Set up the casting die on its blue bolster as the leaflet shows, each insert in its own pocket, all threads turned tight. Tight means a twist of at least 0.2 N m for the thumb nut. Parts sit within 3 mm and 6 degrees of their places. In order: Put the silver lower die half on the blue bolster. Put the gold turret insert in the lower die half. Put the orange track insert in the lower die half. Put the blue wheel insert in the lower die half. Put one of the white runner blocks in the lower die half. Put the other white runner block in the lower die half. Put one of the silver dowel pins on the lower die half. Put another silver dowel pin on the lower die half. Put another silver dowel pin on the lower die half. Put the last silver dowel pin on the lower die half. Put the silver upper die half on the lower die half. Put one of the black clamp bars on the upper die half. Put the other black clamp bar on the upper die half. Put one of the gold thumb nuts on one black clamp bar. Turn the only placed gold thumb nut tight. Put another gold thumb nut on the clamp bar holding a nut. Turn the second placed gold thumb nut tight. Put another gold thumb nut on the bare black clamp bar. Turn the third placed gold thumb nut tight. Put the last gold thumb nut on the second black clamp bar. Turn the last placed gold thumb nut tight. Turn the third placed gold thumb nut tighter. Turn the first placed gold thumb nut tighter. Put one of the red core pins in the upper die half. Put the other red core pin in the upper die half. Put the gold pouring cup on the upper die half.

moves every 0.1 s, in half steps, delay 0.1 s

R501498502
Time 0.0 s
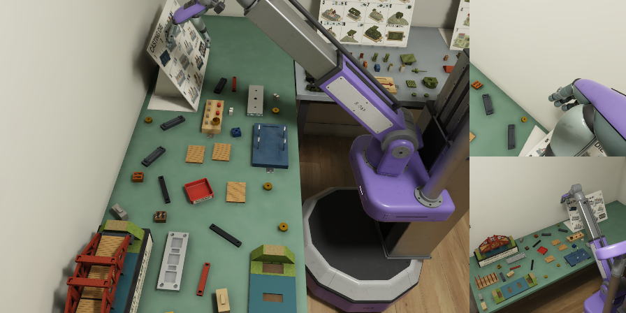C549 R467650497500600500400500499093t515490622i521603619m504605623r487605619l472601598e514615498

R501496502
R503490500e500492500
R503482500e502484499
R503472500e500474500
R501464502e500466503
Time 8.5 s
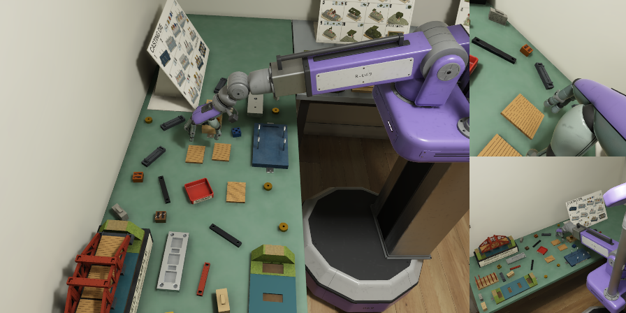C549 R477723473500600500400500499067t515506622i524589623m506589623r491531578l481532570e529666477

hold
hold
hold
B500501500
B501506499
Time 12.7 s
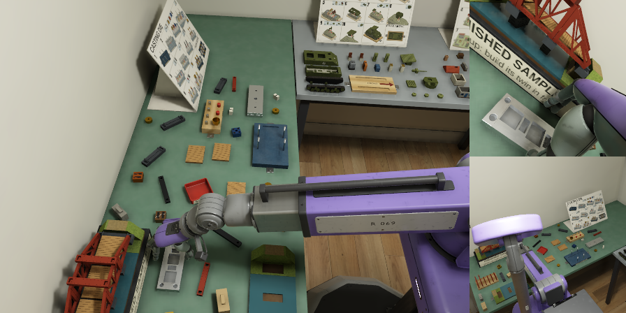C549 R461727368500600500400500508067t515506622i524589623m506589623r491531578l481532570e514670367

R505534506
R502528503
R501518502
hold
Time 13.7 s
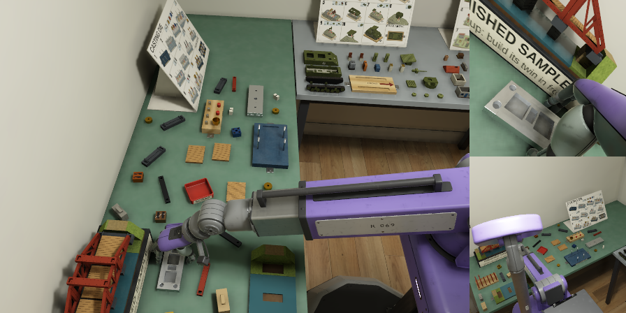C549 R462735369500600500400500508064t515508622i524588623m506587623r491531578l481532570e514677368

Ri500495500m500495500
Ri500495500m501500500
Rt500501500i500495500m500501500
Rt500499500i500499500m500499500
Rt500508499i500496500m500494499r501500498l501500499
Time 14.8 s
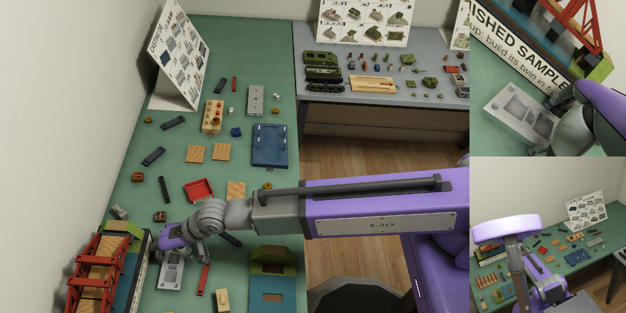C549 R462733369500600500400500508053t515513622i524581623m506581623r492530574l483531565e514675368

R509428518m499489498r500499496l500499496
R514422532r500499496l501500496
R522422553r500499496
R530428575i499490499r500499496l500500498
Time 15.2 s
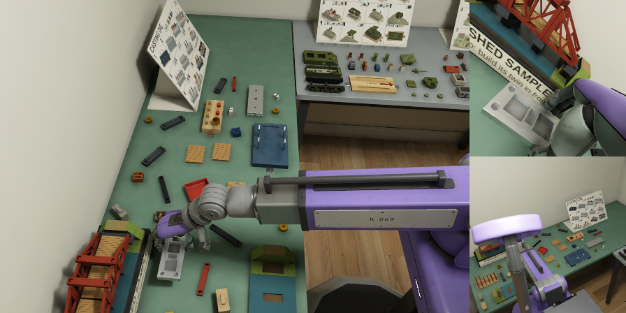C549 R463721373500600500400500508053t515513622i524580623m506580623r492529569l483530560e516665371

R539444593
R544460604
R548476609r500500497l500501499
R554488610
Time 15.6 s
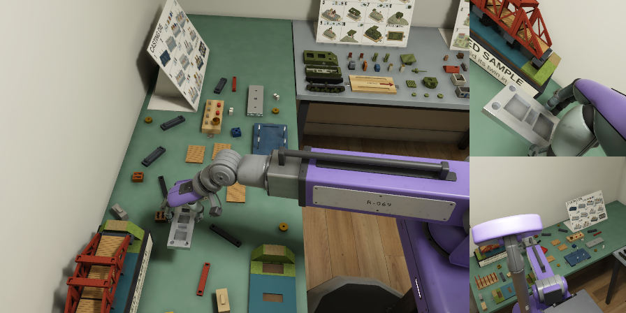C549 R469711387500600500400500508053t515513622i523580623m506581623r492528566l483530558e522656384

R554494607
R557496607
R558496606
R563498605
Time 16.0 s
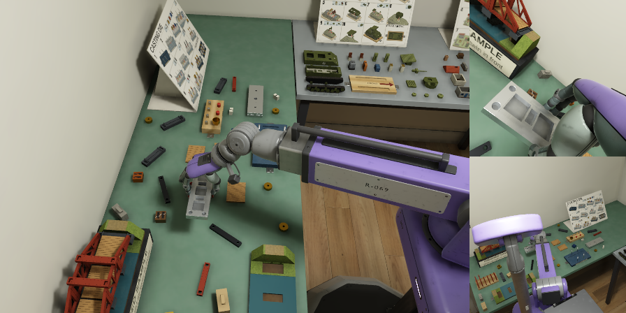C549 R480709410500600500400500508053t515513622i523580623m506581623r492528564l483531556e531655401

R566498603r500501498
R569498600
R571498599
R571498596
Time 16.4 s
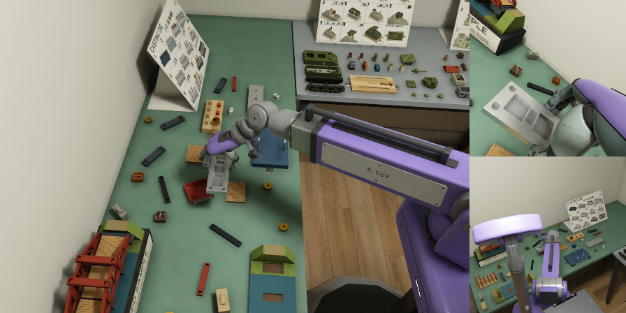C549 R493709431500600500400500508053t515513622i523580623m506581623r492528564l483531556e541655417

R573496595
R575496594
R578496592
R581498592
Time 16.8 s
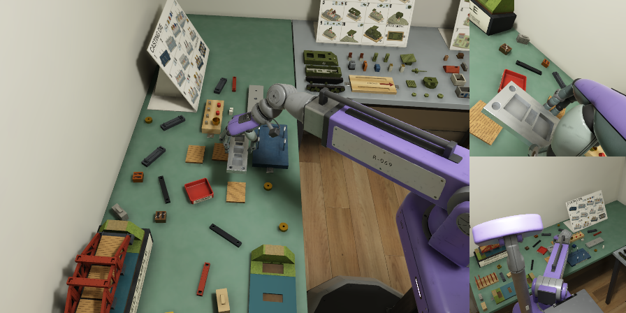C549 R507709450500600500400500508053t515513622i523580623m506581623r493529563l483531556e552655433

R583498588
R584498587
R583500583
R581506577
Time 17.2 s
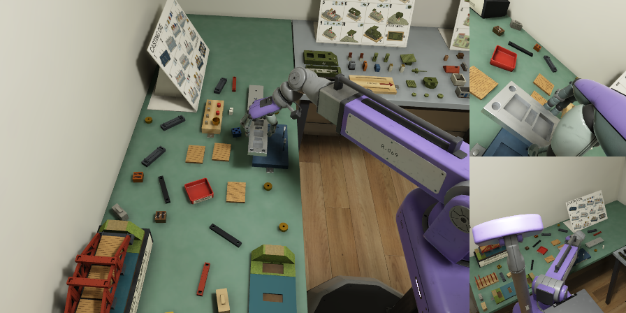C549 R524709467499600500400500508053t515513622i523580623m506581623r493529563l483531556e565655448

R560534555
R537562533
R514578512
R504570502
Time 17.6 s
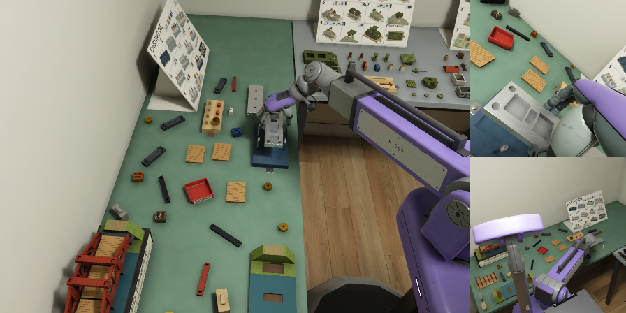C549 R536716479500600500400500508053t515513622i523580623m506581623r493529563l483531556e575661458

R500556497
R500540497
R500522500
R500506500
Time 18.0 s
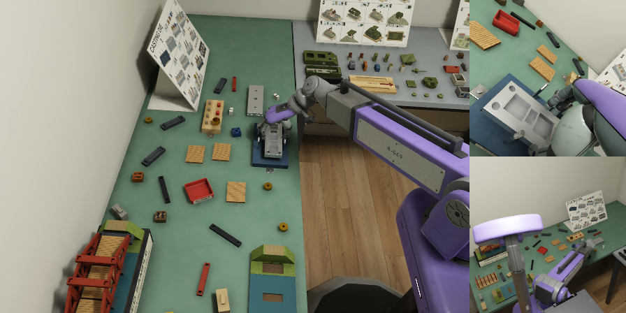C549 R537728480500600500400500508053t515513622i523580623m506581623r493529563l483531556e575671459

hold
hold
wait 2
R499496496
hold
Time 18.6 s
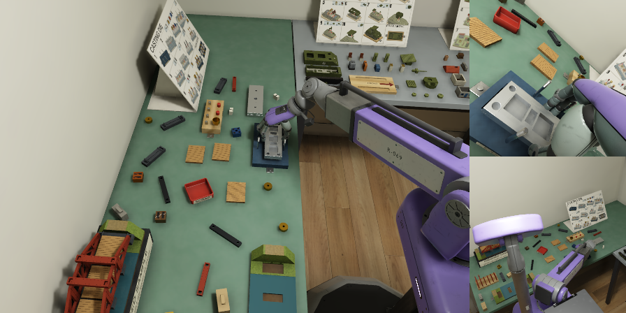C549 R537729480500600500400500508053t515513622i523580623m506581623r493529563l483531556e575672459

hold
hold
R493498498502498499500
R486498495503496498500
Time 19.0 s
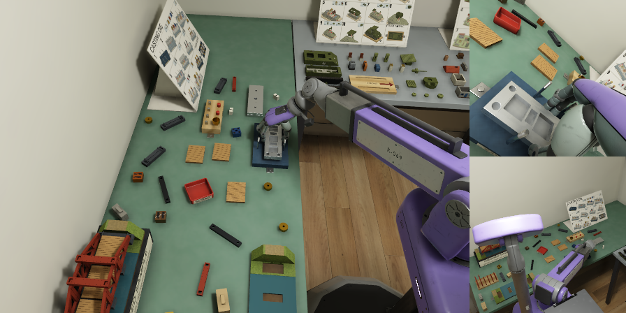C549 R536729479500600500400500508053t515513622i523580623m506581623r493529563l483531556e575672459

R486500495
R493500498
R499502498
R502502499
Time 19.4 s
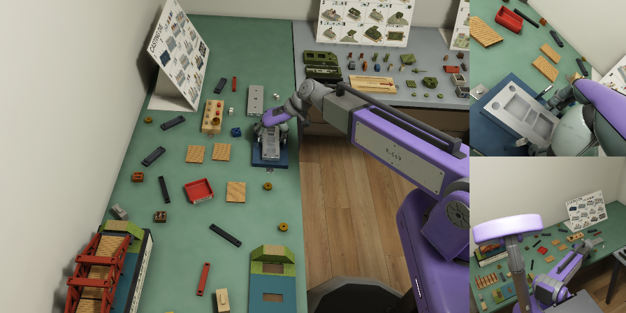C549 R534730479501600502400501506053t515513622i523580623m506581623r493529563l483531556e572672458

R502504499
R500504500
R499504498
R500502497
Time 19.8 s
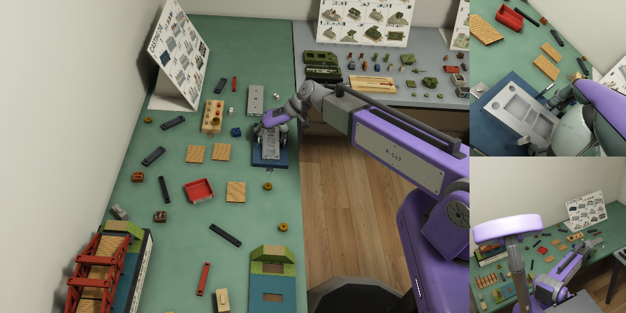C549 R534731479501600501400501506053t515513622i523580623m506580623r493529563l483531556e572673459

R500500497
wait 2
R500500500t500511498i500495500m500495499
Rt500501500i500501500m500501500r500500499
Rt500499500r500500499
Rr499500500
Rt500499500i500501500m500501500r499500500
Rt500499500r500500501l500500501
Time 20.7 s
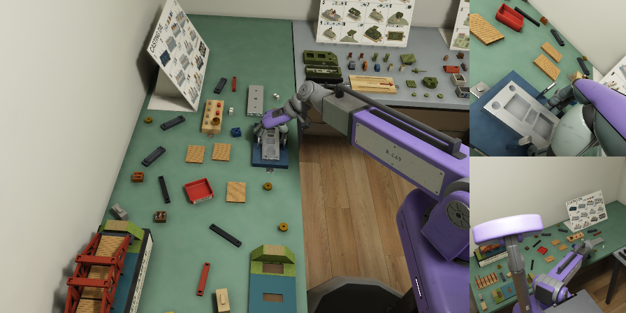C549 R534732479501600501400501506057t515511622i523583623m506583623r492528564l483531556e572674459

Rt500495500i500506500m500505500r500500501l500500502
Rt500492499i500507500m500508500r500500503l500500507
Rt500494500i500506500r499501509l500500505
Rt500498500m500504500r499501507l500500507
Rl500499507
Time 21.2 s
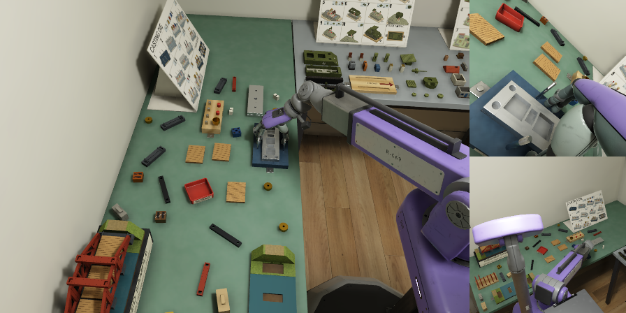C549 R534732479501600501400501506070t515504622i523589623m506589623r492529568l482531561e572674459

Rr500501503l500500506
R502488499r500501503l500500504
R502470499t500501500r500501503
R500446497r500501503l500501502
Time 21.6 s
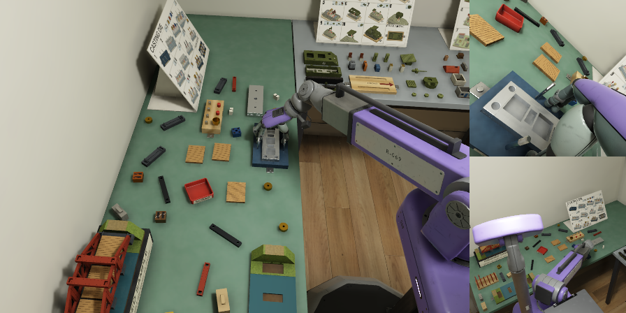C549 R534730479501600501400501506071t515504622i523590623m506590623r492530575l482531567e572673458

R499422498l500501502
R479422481
R447442452502498499500l500501502
R417468422502496499500
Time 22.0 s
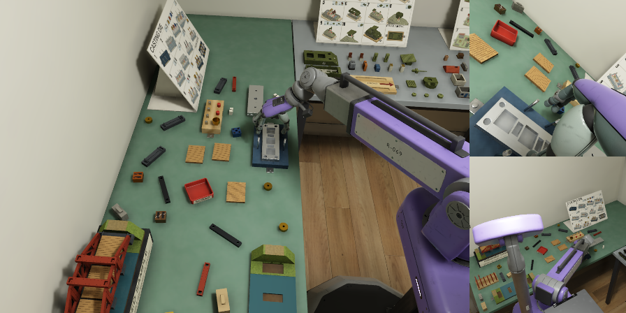C549 R532717477501600502400501506070t515505622i523590623m506590623r492531578l482532569e572663457

R404486407503494500500
R403496400504494502500
R406498396502494503500
R408498392501494502500
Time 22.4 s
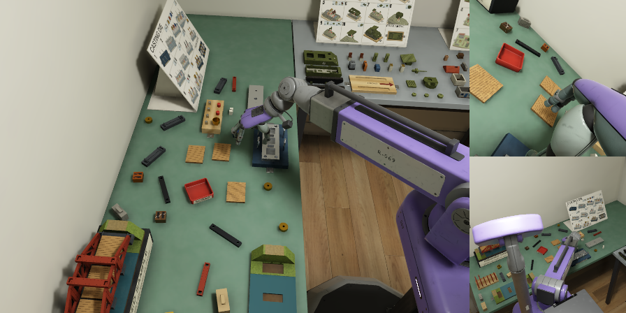C549 R514714459502600504400502502070t515505622i523590623m506590623r492531578l482532570e558659443

R411498389501494502500
R417500387503494500500
R420500385502494503500
R424500380502494503500
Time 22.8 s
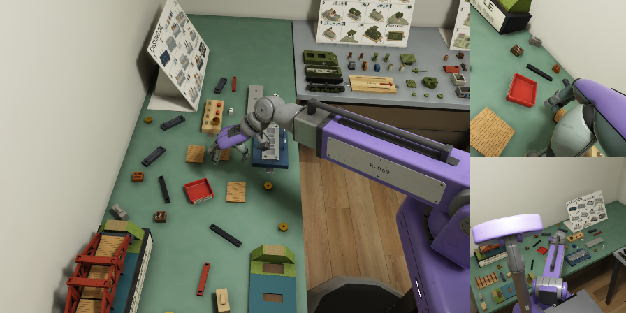C549 R497714437502600506400502499070t515505622i523590623m506590623r492531578l482532570e544659425

R430500378502494503500
R436498376501494502500
R440498375501494502500
R443498373501494502500
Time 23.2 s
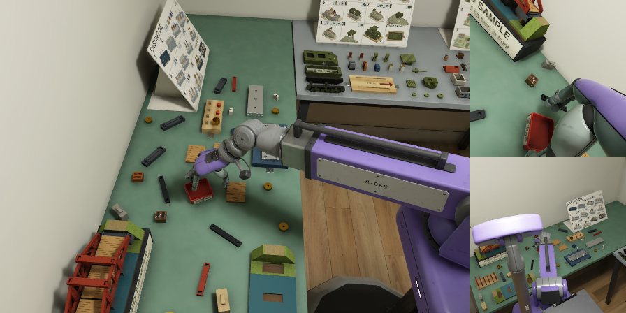C549 R484714417501600508400501495070t515505622i523590623m506590623r492531578l482532570e533659406

R448500372502494503500
R454500370501494502500
R457500368501494502500
R463498366501494502500
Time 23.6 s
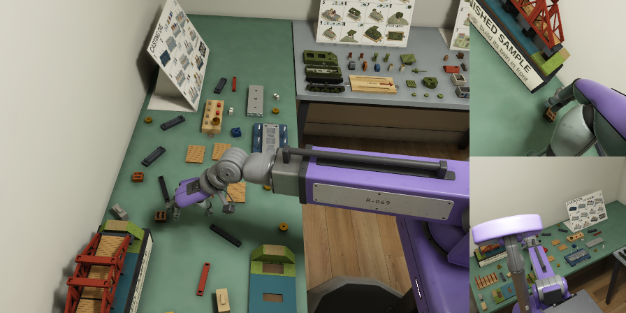C549 R473714392500600510400501492070t515505622i523590623m506590623r492531578l482532570e524659385

R467498365501494502500
R473500366501494502500
R477504365501496502500
R482510364501496502500
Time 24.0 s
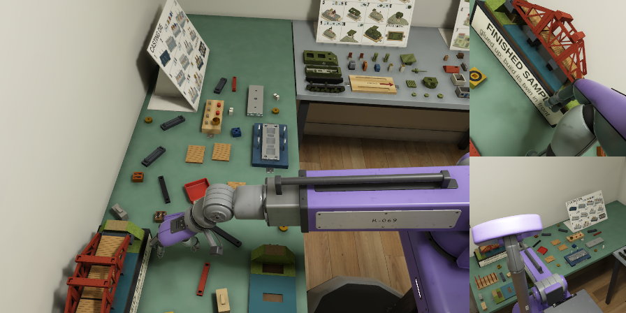C549 R466714362499599512401501487070t515505622i523590623m506590623r492531578l482532570e519659364

R486518366501494502500
R490532378501494502500
R495548399
R498556430498496501500
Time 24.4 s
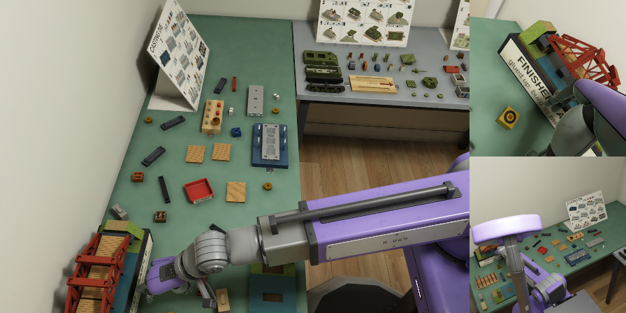C549 R463719336498599514401500485070t515505622i523590623m506590623r492531578l482532570e515663343

R500556460498498501500
R501540484
R502520496
hold
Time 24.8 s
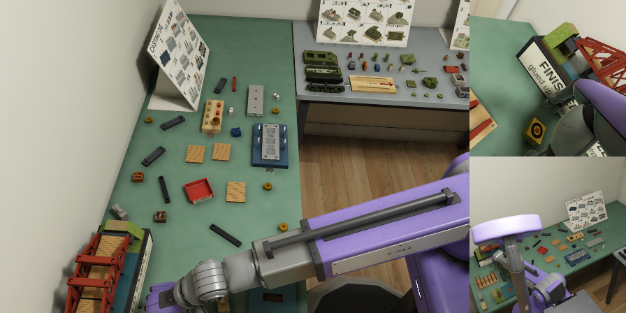C549 R462729329497599514401500484070t515505622i523590623m506590623r492531578l482532570e514671335

hold
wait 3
R501498504
hold
hold
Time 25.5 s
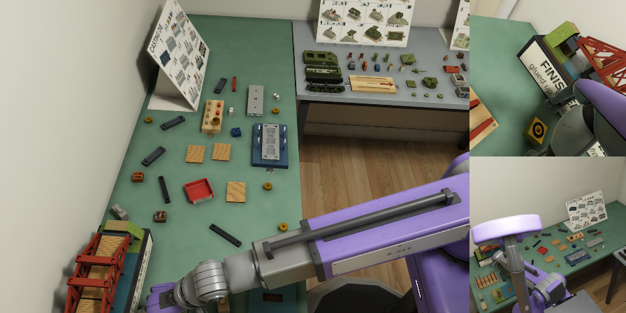C549 R462729329497599514401500483070t515505622i523590623m506590623r492531578l482532570e514672335

hold
R502512503t500502500i500499500m501499500
R504526505t500505500i500496500m501495500
R502528503500502500500t500508500i500493500m500492500
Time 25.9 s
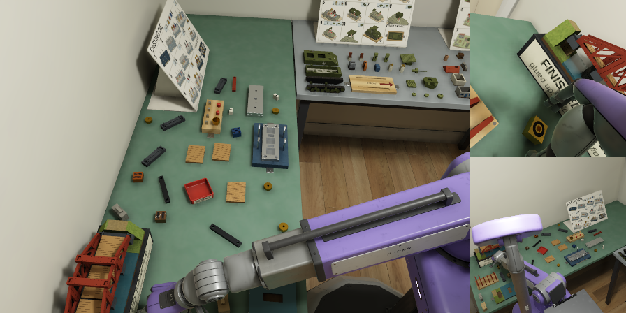C549 R463731329498599514401500484069t515506622i523589623m506590623r492531578l482532570e514673335

R501520502t500510500i500490500m500489500
R501510502t500508500i500494500m500495500
Ri500495500m500495500
Rt500498499i500497500m500497499r500500499l501500500
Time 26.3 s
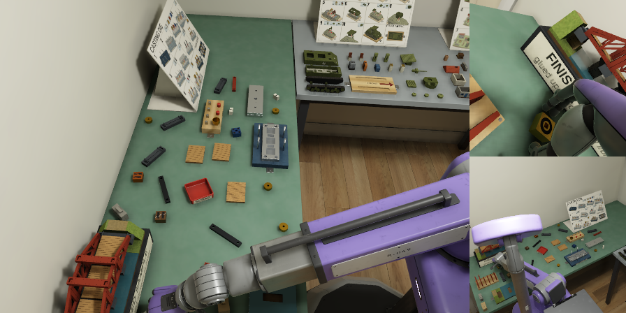C549 R463735329498599514401500484049t515516622i523580623m506580623r492531578l482532570e514677335

Rt500494500i500498500m500498500
R501498502t500497500m500499500
Rt500502500
Rt500505500
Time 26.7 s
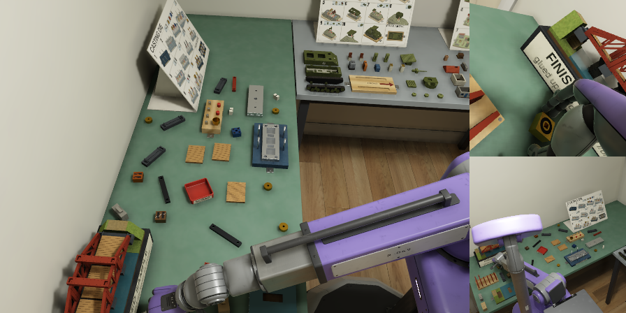C549 R463735329498599514401500484050t515512622i523578623m506578623r492531578l482532570e514677335

Rt500505500i500496500m500496500
Rt500505500i500495500m500495500
Rm500495500
Ri500496500m500495500
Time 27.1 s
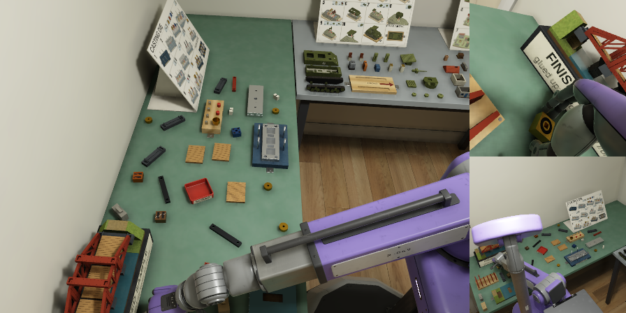C549 R463735329498599514401500484040t515519622i523574623m506574623r492531578l482532570e514677335

Rt500503500i500496500m500495500
Rt499504500i500496500m500495500
Rt499505500i500496500m500495500
Rt500505500i500496500m500495500
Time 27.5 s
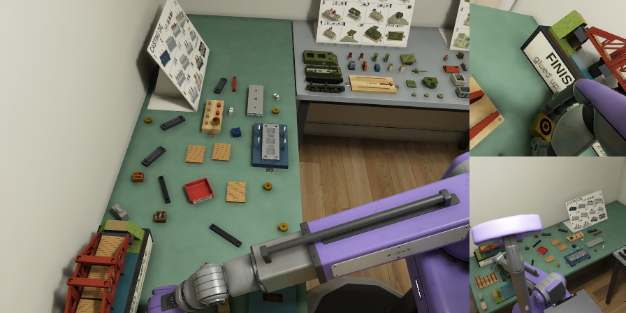C549 R463735329498599514401500484032t515522622i523569623m506568623r492531578l482532570e514677335

Rt500505500i500496500m500495500
Rt500500499i500496500m500499500
Rt500505499i500499500m500497499
Rt501510497i500497499m500495498r500499497l501500499
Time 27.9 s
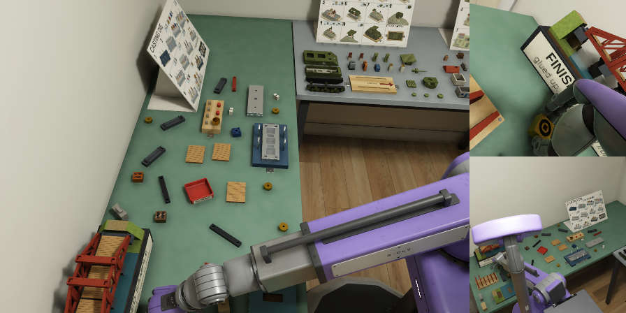C549 R463735329498599514401500484028t515523622i523566623m506566624r492531578l482532570e514677335

Rt501515496i500496499m500493497r500499496l501499496
Rr500499496l502499496
R501492502i499494499m499493497r500499496l502499496
R501480502t501513497r500499496l502500496
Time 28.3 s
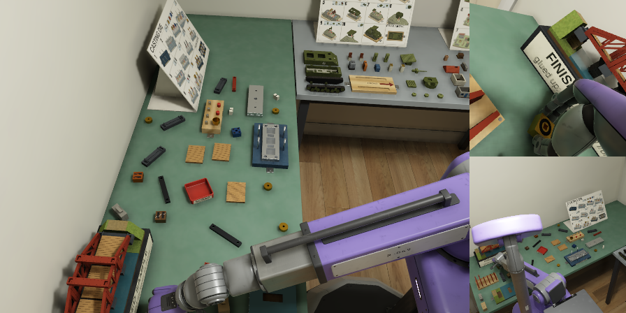C549 R463735329498599514401500484026t515525622i524567623m507566623r492530575l483531567e514677335

R503466510r500499496l501499496
R505456526500498500500r500499496l501499496
R505454551500496500500r500499496l500500497
R508458578500496500500r500499496
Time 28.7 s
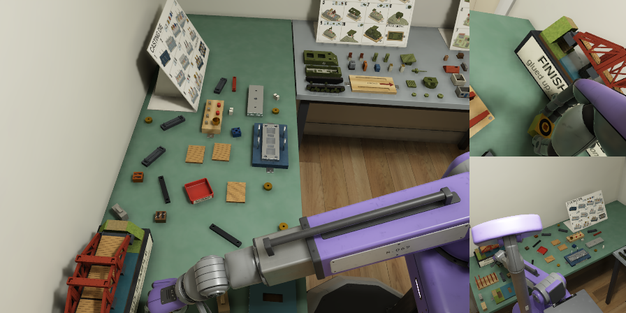C549 R463729331498599514401500484025t515525622i523566623m506565623r492529571l484530562e515672337

R513468602500494500500r500499496l500500498
R521476619500494500500r500499496l500500498
R525486628500492500500
R530492632500492500500
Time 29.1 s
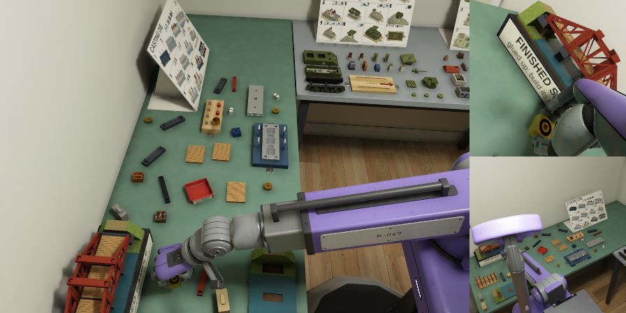C549 R466723352497599513402500480025t515525622i523566623m506565623r492528567l483530558e518667352

R536496633500492500500
R544498629502494499500m500493498r500501498l500501500
R548500626503494500500
R552498624503494500500
